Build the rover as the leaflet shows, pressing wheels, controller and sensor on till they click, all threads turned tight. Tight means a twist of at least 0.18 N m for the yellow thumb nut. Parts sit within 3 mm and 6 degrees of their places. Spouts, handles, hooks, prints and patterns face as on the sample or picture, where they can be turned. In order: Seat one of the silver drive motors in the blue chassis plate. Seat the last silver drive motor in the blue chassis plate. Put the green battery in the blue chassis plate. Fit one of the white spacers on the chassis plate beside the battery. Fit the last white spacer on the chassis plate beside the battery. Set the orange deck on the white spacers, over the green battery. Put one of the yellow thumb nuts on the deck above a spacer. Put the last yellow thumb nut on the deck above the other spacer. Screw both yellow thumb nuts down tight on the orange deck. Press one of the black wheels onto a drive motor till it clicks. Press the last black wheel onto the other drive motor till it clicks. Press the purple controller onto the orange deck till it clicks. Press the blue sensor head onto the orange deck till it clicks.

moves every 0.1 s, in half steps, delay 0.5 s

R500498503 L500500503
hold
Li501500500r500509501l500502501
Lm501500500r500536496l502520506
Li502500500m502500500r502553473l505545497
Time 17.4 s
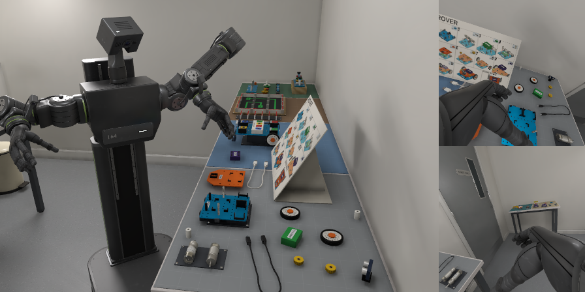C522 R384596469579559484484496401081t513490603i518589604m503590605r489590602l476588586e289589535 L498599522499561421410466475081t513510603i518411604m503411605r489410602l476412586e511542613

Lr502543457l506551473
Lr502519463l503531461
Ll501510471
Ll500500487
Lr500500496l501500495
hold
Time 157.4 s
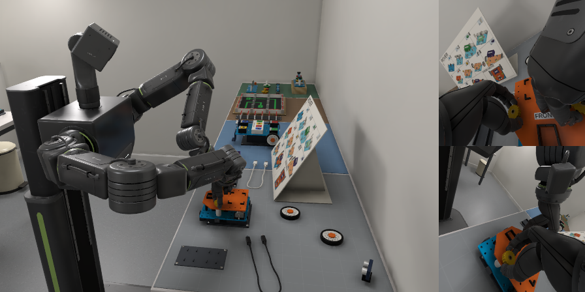C522 R498643486500600500487500599023t513522604i520557605m505557605r492534555l482533550e454586411 L502643512501600499405500468021t513476604i520443605m506442605r491466554l482467549e481555566

R500496503503604498500t502509498r500500498l500500498 L498498501497604500500e488538574
R501496502502600496500t503509498r500500498l500500498 L498498501498598501500r500499498l500499498
R500496500502596496500r500500498 L500498500499594498500e494510522
R500496500500596497500i499495499r500500498l500500498e545488556 L502498499499592498500e507556530
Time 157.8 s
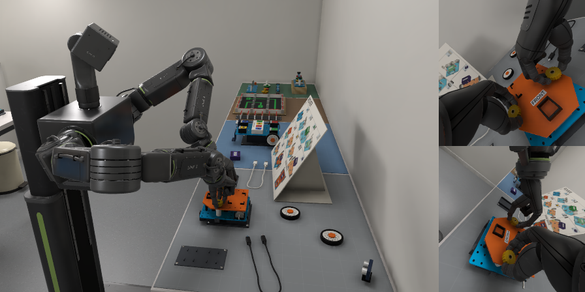C522 R498643486499600498550502587020t512524604i520557605m505557604r492534553l482533548e448574408 L501643512499600500405499532020t514476604i520444605m505443605r491467552l483467547e480558583

R500498500499598498500e549460578 L502498499498596497500e519606538
R500498503498602501500e547432602 L500498500497600500500t500490497r500499499l500499499
R500498503498612501500m500496499r500501499l500501499e542410633 L498498501498612501500
R500496500497620500500t503508498i500496499m500497499e531402654 L497498500498622501500t499491498i499502500m500503499
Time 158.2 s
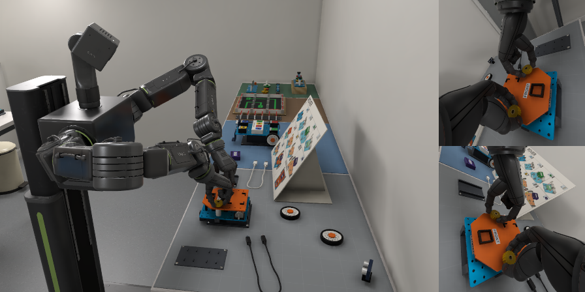C522 R497643486498600500590501543019t511524604i520555605m505556605r492534550l482534545e450575409 L501643512499600501442499581019t513475604i520444605m506443605r492467549l482467545e478564597

R499496498496592498500t501503500i500499500m500499500e516422628 L496498498497594502500t499497500i500501500m500501500
R499496498496546498500t500499500i500501500m500501500r500499501l500499501e500450577 L496498498497548502500t499501500i500500499m500499500r500501501l500501501
R499496498499478498500i500502500 L496498498500478500500t499502500i500499500
R499498498500422500500t501499500i500502500m500502500e473488450 L496498498502420499500t499502500i500498500m500498500
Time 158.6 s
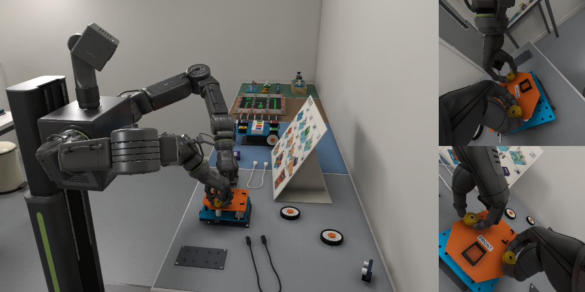C522 R497643486499600501600501495020t512524604i520555606m505556605r492534548l482534544e458570421 L502643512500600501486499599020t514477604i520445605m506444605r492466549l482466544e480577602

R496498498500392500500t501498500i500503500m500503500 L497498500502392499500t500502500i500498500m500498500
R496498498500388500500m500502500e465530394 L496498498500388500500t500502500i500498500m500498500
R496498498500392500500e466552385 L494498499498394501500i500499500e477424500
R498500497500394500500i500502500r500500501l501500501e466564391 L493498498498396501500t500502500e490466497
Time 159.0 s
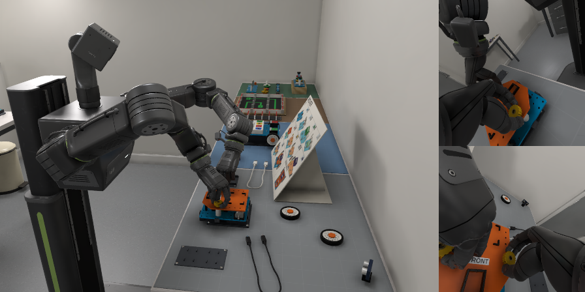C522 R498643487500600501578500438021t510522604i520556606m505557605r492535548l482534543e461556441 L502643512499600500546501589021t515477605i520444605m506443605r492465548l482465543e485587597

R498500497500394500500t501499500r500500503l501500503e463560408 L493498498497396500500r500500503l501501502e504510499
R499500498500396500500r500499503 L499496498498396497500t499501500l501501503
R500500500501400502500m500501500r500499503 L502494499498400497500r500500503
R502498499502406499500r500501503l500500501e487510480 L502494499498404497500e524502452
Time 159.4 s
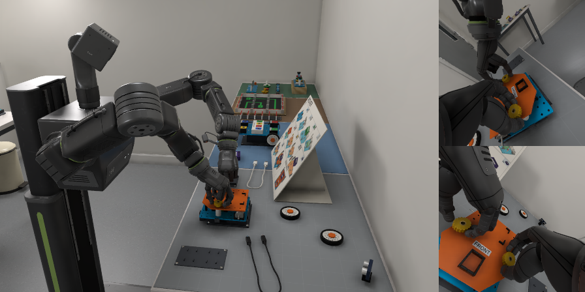C522 R498643487500600500599500485027t512520604i520559606m505559605r492534549l482533544e456555430 L502643512500600501496499600026t514479605i520441605m506441605r492466549l481466544e481578602

R504496502503406498500r500501503l500500501e496558465 L502498499499404498500r500500502l500500501e527488432
R503496500503404498500l500500501e506612455 L500498497499400498500l500500501e523462410
R499498498503398500500l500500501 L500498497500396500500r500500502l500500501e515438386
R498498497503386500500l500500501 L499498498502386499500l500500501e500410360
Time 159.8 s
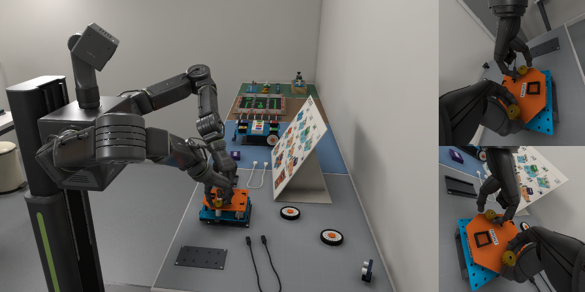C522 R497643486499600499592501539028t512519604i520560606m505559605r492534551l482533546e450564414 L501643512499600501445498584028t514481605i520441605m506440605r492466550l482467545e480575602

R496498501503378500500t500502500i500497500m500498500l500499502 L498498501503380500500t499497500i500501501m500503500r500500502l500500502e482400343
R495498504504406499500t500504500i500495500m500495500 L500498503503408498500t499496500i500503501m500505500e477422372
R498498504503454500500t500502500i500497500m500498500l500500501 L500496503503454498500t500499500i500499500m500501500e476446421
R500500503500524500500t500505499i500497499m500498499 L500498503502522499500t501496499i499501499m500502499r500500499e478462491
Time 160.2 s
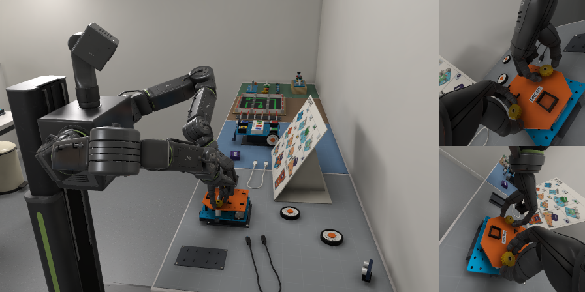C522 R498643487499600498551502586029t512519604i520561606m505560605r492534555l482533548e449571409 L501643512499600499406500533028t513481605i520441605m506440605r492466553l482467547e484574592

R498500501499580498500t501508498i499495498m500497498r499500498l500501498 L498498504500580500500t501492498i499503499m499503498r500500497l501500498
R497498502499610498500t501509498m500496499l501500498 L498498504500610500500t501491498i499505499m500505498e495506596
R497496502502614499500t501509498i499494499r500500497l501500498 L497498502500614500500t500491498r500500497e500530617
R497498502502610499500m500496499l501500498e480428503 L497498502500610500500t499490497i500504499m500506498l501500498e501550622
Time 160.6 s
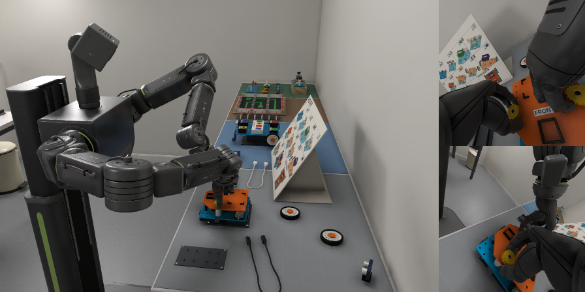C522 R498643486500600499488501599025t513520604i520558606m505558605r492534555l482532550e454586410 L502643512500600499405500470025t512479605i520442606m506442606r492466555l482467549e483559569

R495498504503606500500t502510498i499493499m500496499r500500498e491474502 L500498503500608500500i500505499r500500498e498560617
R495498504502606499500r500500498l500500498e506512501 L500498503497608500500r500500498l500500498e492560603
R500496503502604499500r500500498l500500498 L500498503497604500500r500500498l500500498e488540577
R501496502502600496500 L498498501497600500500r500500498
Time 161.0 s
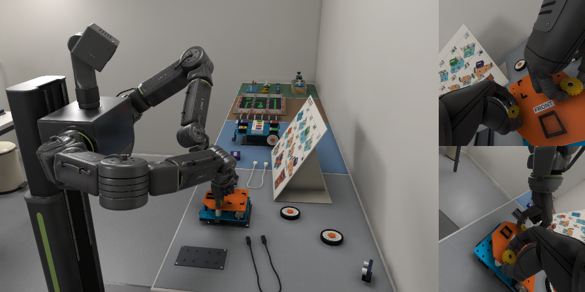C522 R498643486500600498519502598020t512524604i520557605m505556604r491534553l482533548e451582408 L502643512500600500400500499020t514476604i519444605m505443605r492466553l482467548e480555573

R501496502500596497500t504509498i499495499r500500498l500500498e538500541 L500498500497596500500e494510522
R498498501500596497500t504508498i499496499m500497499r500501498l500501498e545488556 L502496499499594498500r500499498l500499499e507554530
R500498503499598498500t503507498m500498499e549462576 L502496499497594500500e518604537
R500498503499600498500t502506499i499497499e547438600 L500498500497600500500
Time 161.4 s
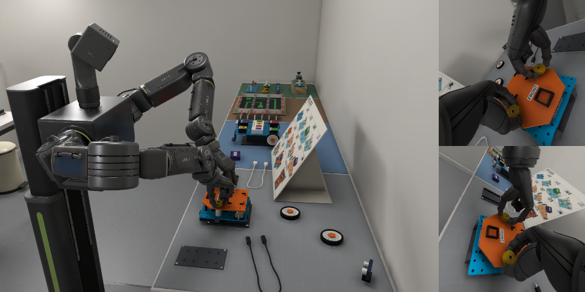C522 R497643486498600499574502568019t511524604i520555605m505556605r492534551l483533546e448574408 L501643512499600501420499560019t514476604i520444605m505443605r492466551l483467546e480563592

R500498503498612501500r499501500l500501500e543412630 L498498501497612500500
R498496501497620500500t503506499m500498500e533402650 L497496500497620500500t499491498i499502499m500503499r499499499l500499499
R499496498497594500500t501502500i500499500m500499500r500501500e518420627 L497496500497594502500t499497500i500501500m500501500r500499500l500500499
R499496498496546498500t500499500i500501500m500500499r501499500l500499500e502446579 L497496500497548502500t500501500i500499500m500499500r500501500l500500501
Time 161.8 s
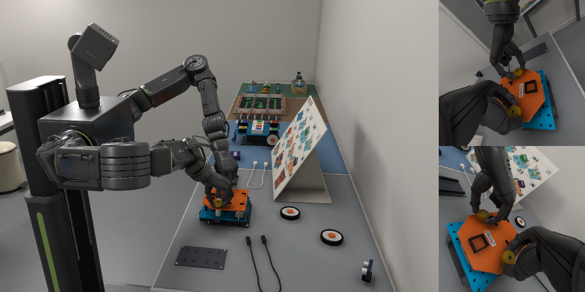C522 R497643486499600501599501516020t512523604i520555606m505555605r492534549l482534544e454575413 L501643512499600501466499594019t513476604i520445605m505444604r492466549l482467544e478567599

R499496498499478498500t500499500m500501500e484462515 L497498500500478500500t500501500r500501500l500501501
R497498500500420500500t501499500i500502500m500502500 L496498498502420499500t500502500i500499500m500499500
R496498498498392501500t501498499i500503500m500503500e466506411 L497498500502390499500t500502500i500498500m500498500
R496498498498386501500i500503500m500502500e466532391 L496498498499386498500
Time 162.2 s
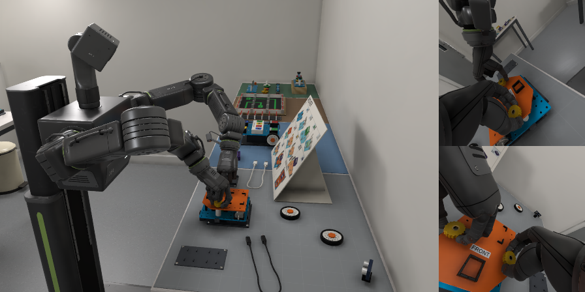C522 R498643487499600502593502463020t511523604i520555605m505556605r492535548l482535543e461562432 L502643512500600501519499598019t514476604i520445605m505444604r492466548l482466544e483584600

R498500497500390500500e464552385 L496498498498390501500e480430503
R499500498502392499500t501499500i500502500r499500503l500500501e461560392 L493498498498394501500e493476500
R498500497500392500500r499499503l501499504e462560406 L496498498498394501500m500501500e506518498
R499500498500396500500m500501501r500500506 L499496498498396497500
